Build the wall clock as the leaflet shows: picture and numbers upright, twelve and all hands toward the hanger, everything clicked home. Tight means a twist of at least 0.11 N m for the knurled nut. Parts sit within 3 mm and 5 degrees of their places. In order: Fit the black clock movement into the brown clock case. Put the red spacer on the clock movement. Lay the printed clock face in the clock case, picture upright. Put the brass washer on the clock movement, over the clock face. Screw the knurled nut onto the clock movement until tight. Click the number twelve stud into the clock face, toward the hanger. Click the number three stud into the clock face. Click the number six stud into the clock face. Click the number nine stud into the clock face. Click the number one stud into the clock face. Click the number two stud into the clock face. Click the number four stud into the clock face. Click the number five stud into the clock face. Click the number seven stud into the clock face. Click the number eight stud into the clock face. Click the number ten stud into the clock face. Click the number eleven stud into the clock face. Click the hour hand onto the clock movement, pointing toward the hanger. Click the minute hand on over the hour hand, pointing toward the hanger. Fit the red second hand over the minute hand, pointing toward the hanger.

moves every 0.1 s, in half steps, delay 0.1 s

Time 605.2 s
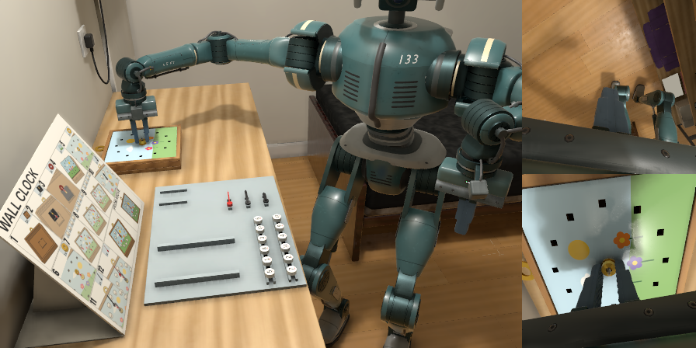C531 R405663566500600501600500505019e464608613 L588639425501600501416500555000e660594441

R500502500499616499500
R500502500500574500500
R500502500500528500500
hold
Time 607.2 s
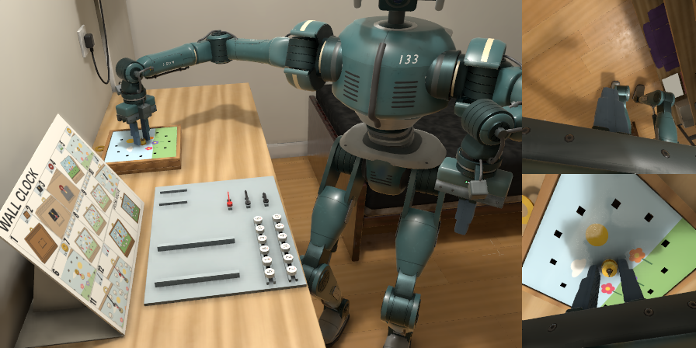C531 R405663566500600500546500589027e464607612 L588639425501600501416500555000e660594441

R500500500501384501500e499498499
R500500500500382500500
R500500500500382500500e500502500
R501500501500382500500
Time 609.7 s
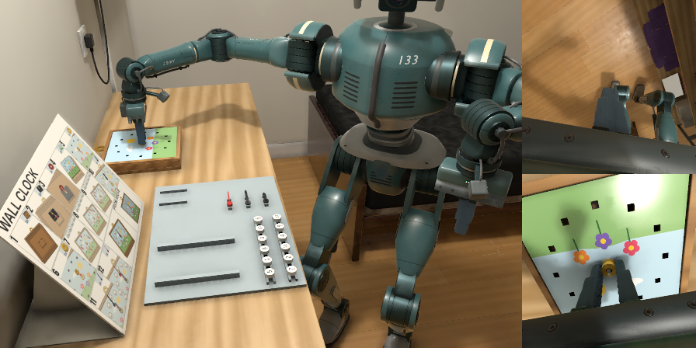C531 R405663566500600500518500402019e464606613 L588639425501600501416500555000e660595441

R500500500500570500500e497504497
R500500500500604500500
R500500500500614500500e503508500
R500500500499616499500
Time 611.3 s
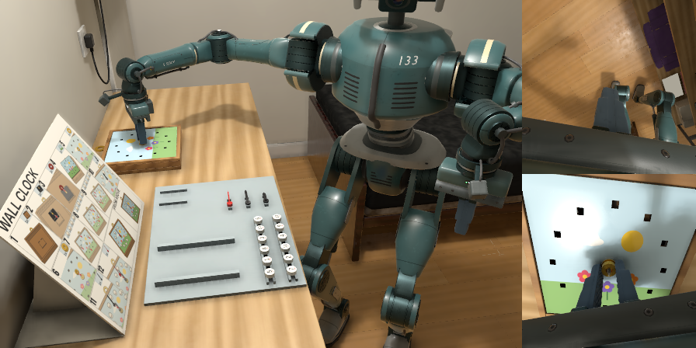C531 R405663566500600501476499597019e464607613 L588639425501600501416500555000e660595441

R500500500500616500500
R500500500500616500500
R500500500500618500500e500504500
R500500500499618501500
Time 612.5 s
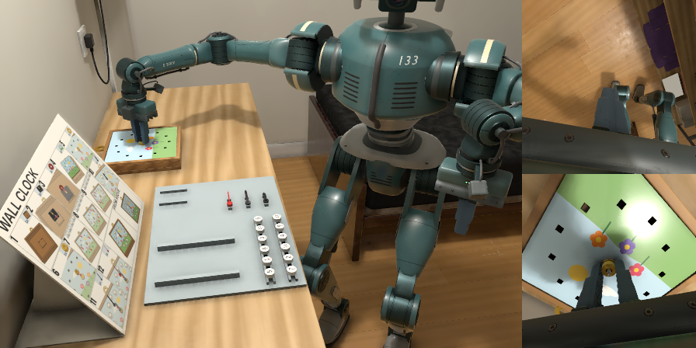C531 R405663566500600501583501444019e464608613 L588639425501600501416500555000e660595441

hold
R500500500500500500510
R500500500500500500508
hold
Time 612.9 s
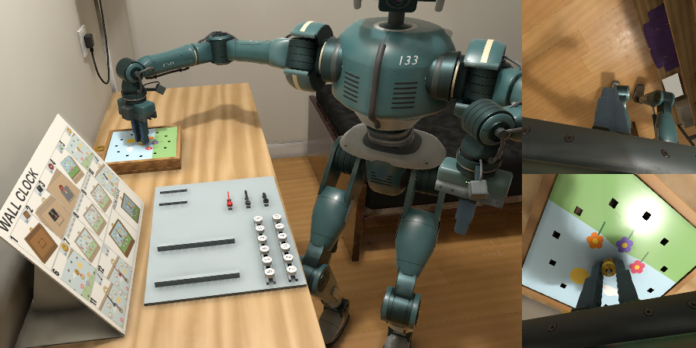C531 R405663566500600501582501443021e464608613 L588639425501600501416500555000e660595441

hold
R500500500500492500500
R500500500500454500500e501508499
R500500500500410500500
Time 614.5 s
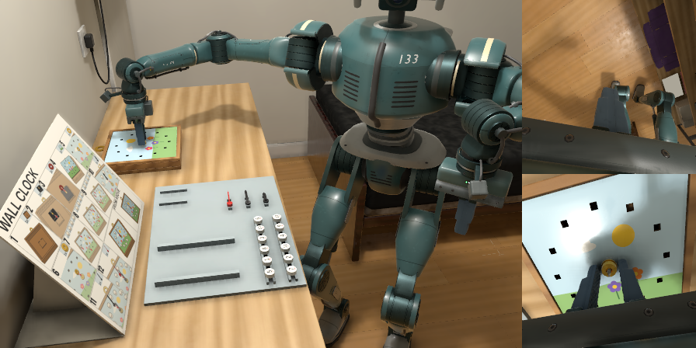C531 R405663566500600501465499594027e464607613 L588639425501600501416500555000e660594441

R500500500500384500500
R500500500500384500500e500498500
R500500500500384500500
R500500500500384500500
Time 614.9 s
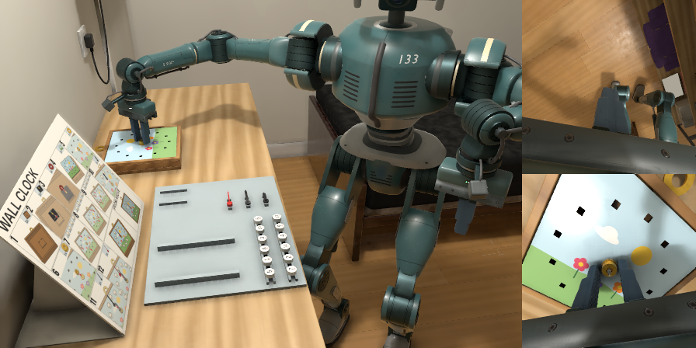C531 R405663566500600500407500536027e464607613 L588639425501600501416500555000e660594441

R500500500501382501500e500500500
R500500500501382501500
R500500500500384500500
R500500500500384500500e500502500
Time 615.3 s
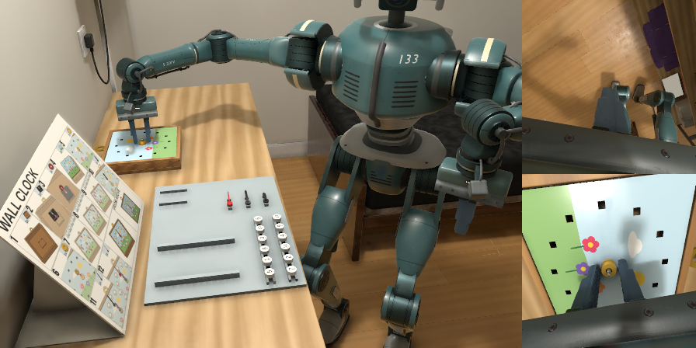C531 R405663566499600501411500454027e464606613 L588639425501600501416500555000e660594441

R500500500500384500500
R500500500500384500500
R500500500501382501500e499498499
R500500500501390501500
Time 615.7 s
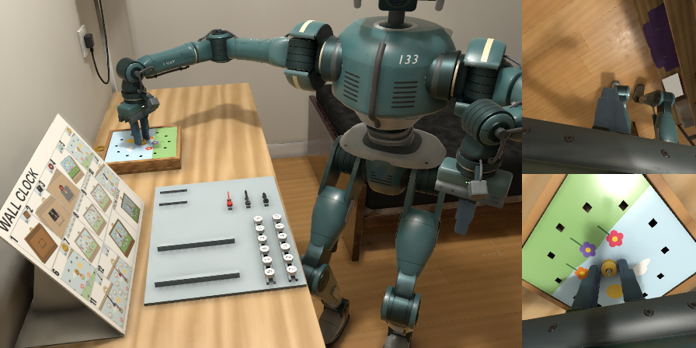C531 R405663566500600500465500406027e464606613 L588639425501600501416500555000e660594441

R500500500500430500500
hold
R500500500500496500500
R500500500
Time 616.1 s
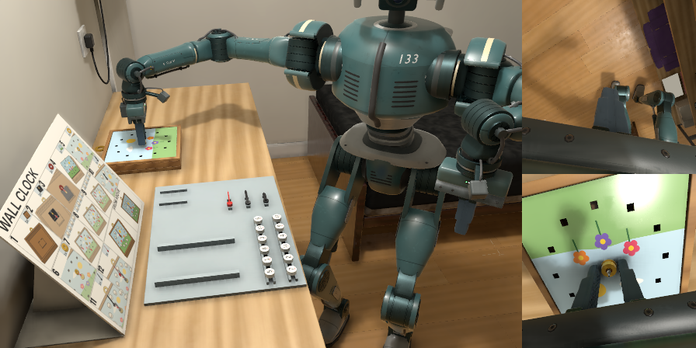C531 R405663566500600500517500401027e464606613 L588639425501600501416500555000e660594441

R500500500500500500473
hold
hold
hold
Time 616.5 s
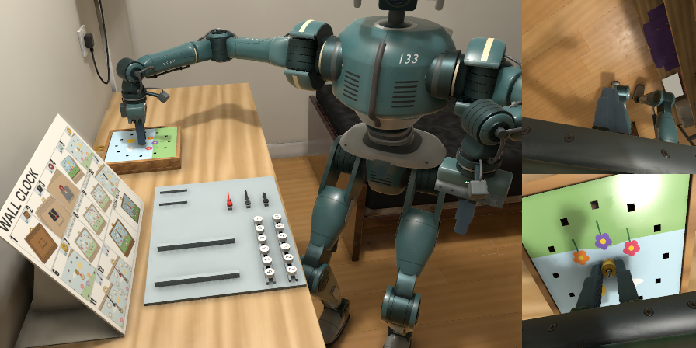C531 R405663566500600500517500402019e464606613 L588639425501600501416500555000e660594441

R500500500500508500500
R500500500500548500500e499504499
R500500500500590500500
R500500500500610500500
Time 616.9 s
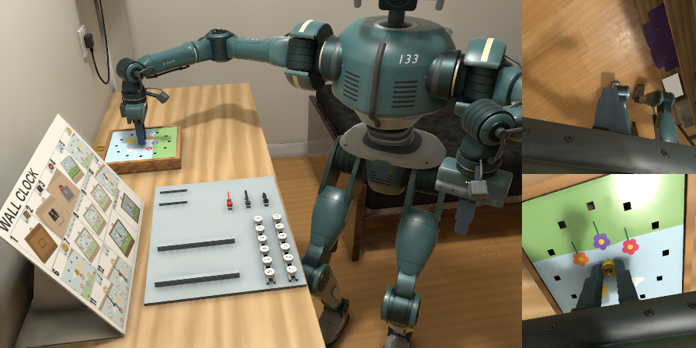C531 R405663566500600500495500400019e464606613 L588639425501600501416500555000e660595441

R500500500500616500500e497502497
R500500500499618499500
R500500500499618499500e501508499
R500500500500616500500
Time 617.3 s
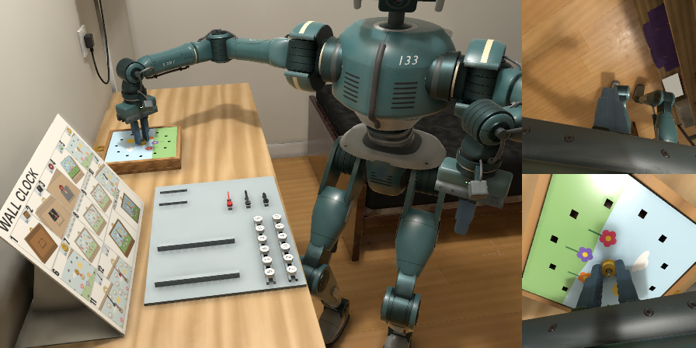C531 R405663566500600500422500437019e464607613 L588639425501600501416500555000e660594441

R500500500500616500500
R500500500500616500500e501504501
R500500500500618500500
R500500500499618499500
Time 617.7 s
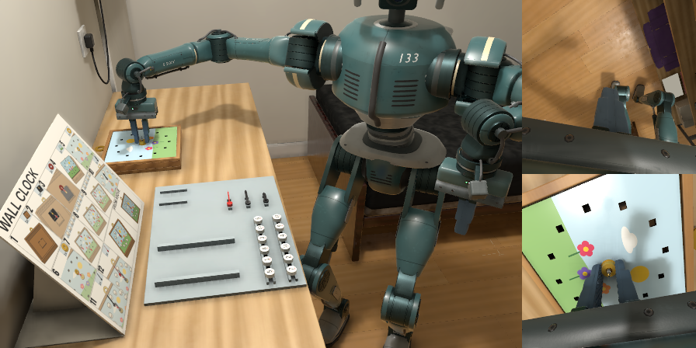C531 R405664566500600501401500516019e464607613 L588639425501600501416500555000e661594441

R500500500499616499500e500500500
R500500500500616500500
R500500500500618500500e499504499
R500500500500618500500
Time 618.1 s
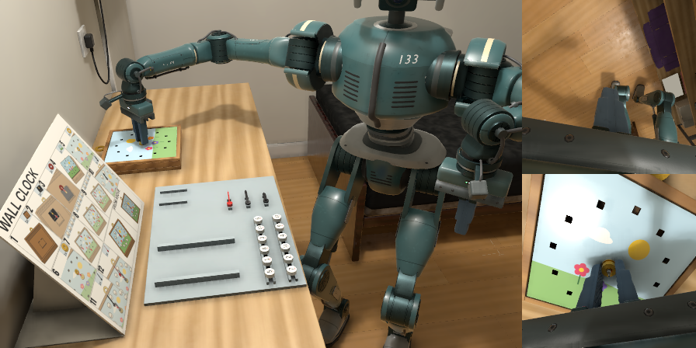C531 R405664566500600501447499585019e464607613 L588639425501600501416500555000e660594441

R500500500500616500500
R500500500500616500500e503506500
R500500500499616501500
R500500500499618501500
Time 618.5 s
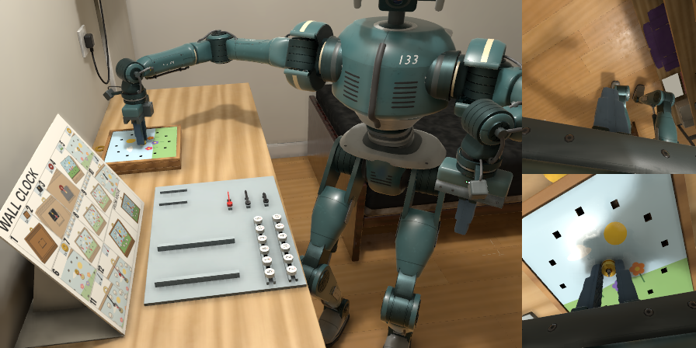C531 R405664566500600501528499596019e464608612 L588639425501600501416500555000e660594441

R500500500499618499500e501504501
R500500500499616499500
R500500500500616500500
R500500500500616500500e500500500
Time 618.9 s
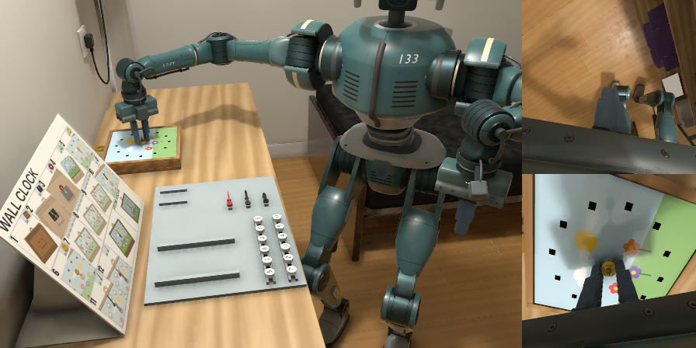C531 R405664566500600501590500543019e464608613 L588639425501600501416500555000e660594441

R500500500500618500500
R500500500500618500500e499504499
R500500500500610500500
R500500500499570501500
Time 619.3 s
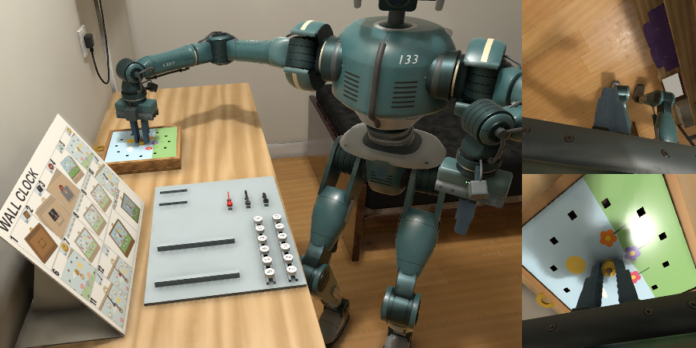C531 R405664566500600501592501461019e464608612 L588639425501600501416500555000e660595441

R500500500499526501500
hold
hold
R500500500500500500510
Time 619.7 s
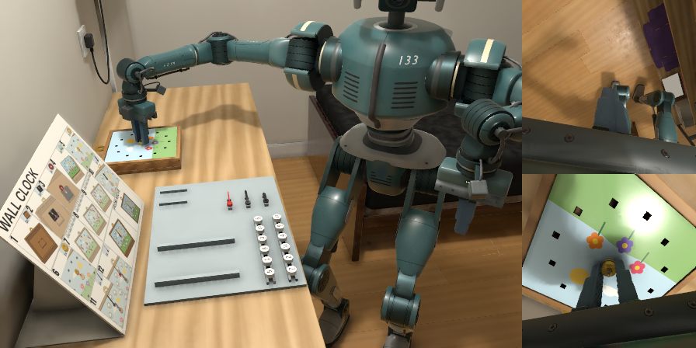C531 R405664566499600501582501443019e464608613 L588639425501600501416500555000e660595441

R500500500500500500508
hold
hold
R500500500500474500500
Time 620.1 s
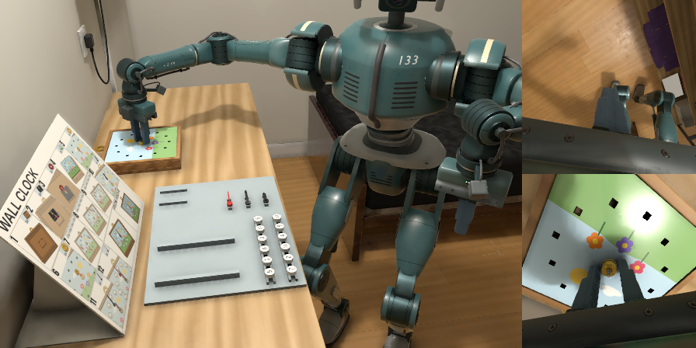C531 R405664566499600501582501443027e464608613 L588639425501600501416500555000e660595441

R500500500501430499500e501504499
R500500500501398499500
R499500499500386500500
R500500500500382500500e500502500
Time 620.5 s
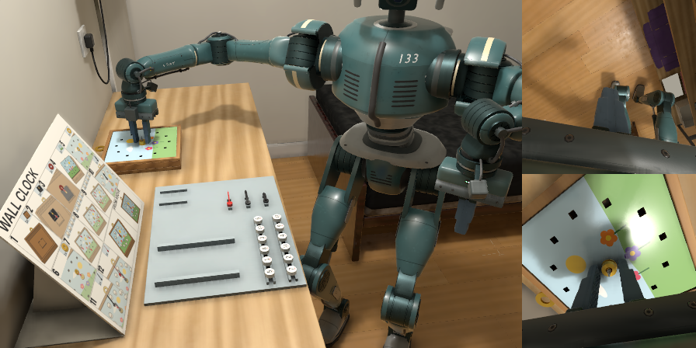C531 R405664566500600501600500502027e464608612 L588639425501600501416500555000e660594441

R501498499500382500500
R500500500500384500500
R500500500501384501500
R500500500501382501500e501500501
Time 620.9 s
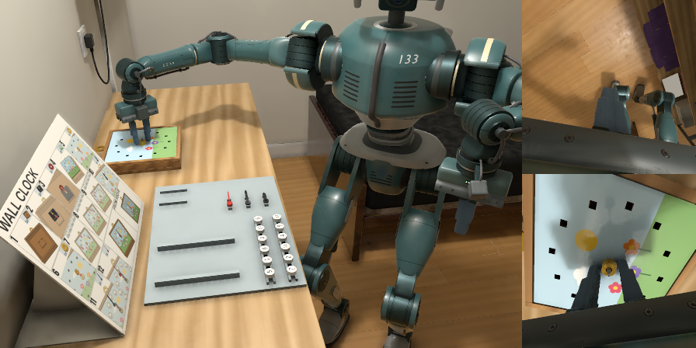C531 R405664566500600501565499576027e464607613 L588639425501600501416500555000e660594441

R500500500500382500500
R500500500500384500500
R500500500500384500500e500500500
R500500500500382500500
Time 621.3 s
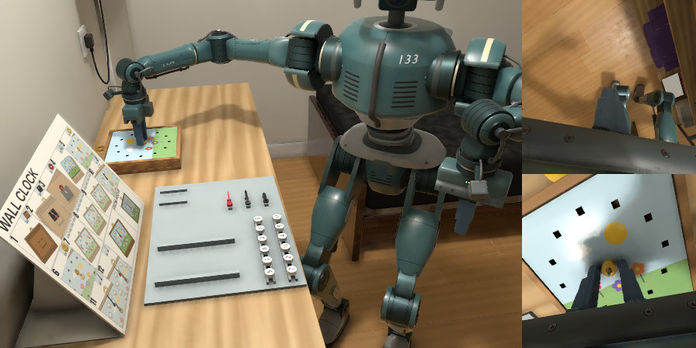C531 R405664566500600501486499599027e464607613 L588639425501600501416500555000e660594441

R500500500500382500500
R500500500500384500500e499498499
R500500500500384500500
R500500500500384500500e501500501
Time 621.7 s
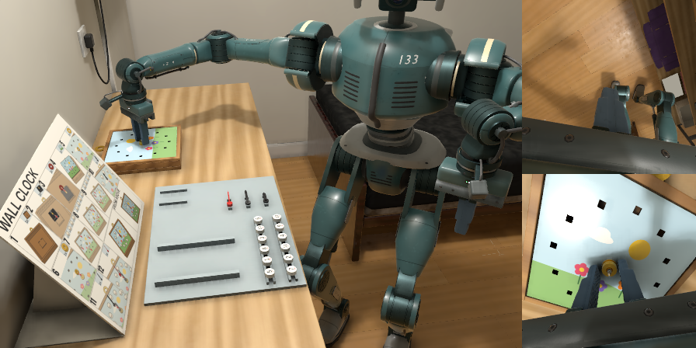C531 R405664566500600501416500555027e464607612 L588639425501600501416500555000e660594441

R500500500501384501500
R500500500500382500500e499500499
R500500500500382500500
R500500500500384500500e500500500
